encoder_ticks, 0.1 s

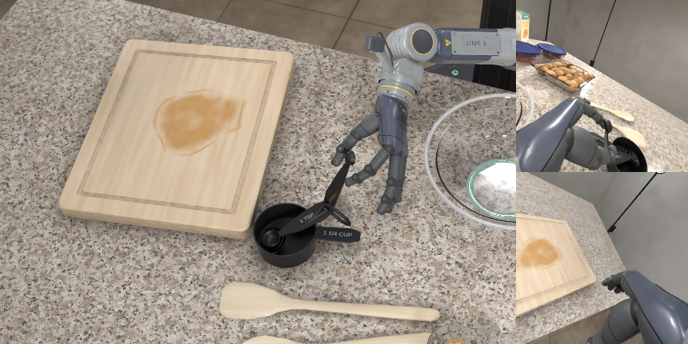R joints 6 100 -64 67 57 -97 53, 592 2 256, 0 0 -100, 100 0 0, 96, tips 15 -12 123, 21 106 124, 4 106 125, -13 107 122, -28 104 102. L joints 74 55 -65 94 3 -67 120, 580 537 137, 86 8 -51, 7 -100 -3, 65, tips 19 -24 125, 21 -70 127, 4 -139 114, -16 -134 108, -36 -120 90. Torso joints 546. Camera 905 1315 1264, -14 -59 -80, -93 36 -11
2121,3189,1314,2813,2699,942,2651,96,15,-12,123,21,106,124,4,106,125,-13,107,122,-28,104,102,2890,2671,1304,3120,2077,1290,3412,65,19,-24,125,21,-70,127,4,-139,114,-16,-134,108,-36,-120,90,546

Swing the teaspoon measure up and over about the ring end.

2121,3189,1314,2812,2699,942,2650,96,15,-12,123,21,106,124,4,106,125,-13,107,122,-28,104,102,2860,2706,1317,3096,2112,1245,3391,65,19,-25,125,21,-69,126,4,-139,114,-16,-134,108,-36,-120,90,546
